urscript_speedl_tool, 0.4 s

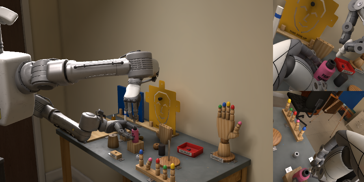R -19 526 1537, 0 100 0, -30 0 -95, 0, tips 17 41 134, 25 55 135, 7 59 135, -11 46 62. L -22 628 1542, 75 43 -51, -56 0 -83, 24, tips 15 -29 133, 25 -69 135, 6 -69 135, -11 -47 60. Base. Camera 1521, 0 25 97, 100 2 0

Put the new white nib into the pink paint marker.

speedl(in_tool([0.000, 0.000, 0.003, 0.00, 0.00, 0.00]), a=5) # right
rq_move(254) # right
set_thumb([0.000, 0.000, -0.002]) # right
set_index([0.000, 0.000, 0.000]) # right
set_middle([0.000, 0.000, 0.000]) # right
set_ring([0.000, 0.000, 0.000]) # right
speedl(in_tool([0.000, 0.000, 0.000, 0.00, 0.00, 0.00]), a=5) # left
rq_move(231) # left
set_thumb([0.000, 0.000, 0.000]) # left
set_index([0.000, 0.000, 0.000]) # left
set_middle([0.000, 0.000, 0.000]) # left
set_ring([0.000, 0.000, 0.000]) # left
set_base([0.000, 0.000, 0.000])
